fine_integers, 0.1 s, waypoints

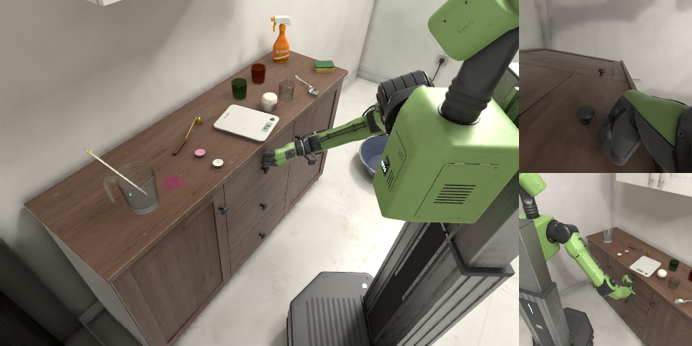R 381 -493 701, 83 -40 -39, 50 85 18, 0, tips 18 39 103, 19 56 107, 7 43 74, -10 40 66. Camera 395 497 1625, 0 -70 -71, -100 -2 2
38056,-49253,70106,6327,18753,-1642,0,1828,3949,10348,1869,5593,10709,664,4317,7408,-1011,4022,6598

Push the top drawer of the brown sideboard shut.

38431,-49411,70124,6256,18646,-1768,26,1744,3717,10652,1863,5614,10791,654,4314,7477,-1010,3981,6586
